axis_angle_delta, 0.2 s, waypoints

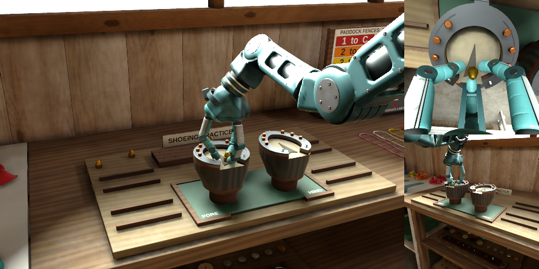R 628 10 1017, 0 0 -100, -49 -87 0, 26, tips 0 -21 152, 18 11 152, -18 11 152. Base. Camera -93 467 1417, 81 -44 -38, -48 -88 0

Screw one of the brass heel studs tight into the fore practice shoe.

position: -0.4 -0.2 -0.2; rotation: -0.02 0.09 1.00 5.5; gripper: 2.3; thumb: 0.0 0.2 0.0; index: -0.2 -0.1 0.0; middle: 0.2 -0.1 0.0
